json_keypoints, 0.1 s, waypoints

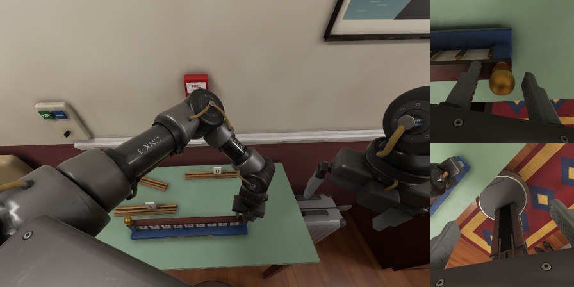R 362 -151 494, 0 0 -100, -18 -98 0, 110. L 435 9 123, 0 0 -100, 11 -99 0, 51. Head 20 45. Camera 146 28 813, 66 24 -71, 34 -94 0
{"right": {"points": [362.7, -151.1, 614.2, 374.0, -87.2, 494.1, 351.0, -215.2, 494.3]}, "left": {"points": [435.9, 8.8, 243.1, 439.5, -26.7, 123.2, 431.4, 43.9, 123.1]}, "head": [0.350, 0.785]}

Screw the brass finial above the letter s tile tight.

{"right": {"points": [363.0, -151.2, 613.3, 373.8, -87.0, 493.3, 352.0, -215.2, 493.2]}, "left": {"points": [435.6, 9.1, 243.0, 440.7, -29.7, 122.9, 430.8, 48.5, 123.1]}, "head": [0.345, 0.793]}
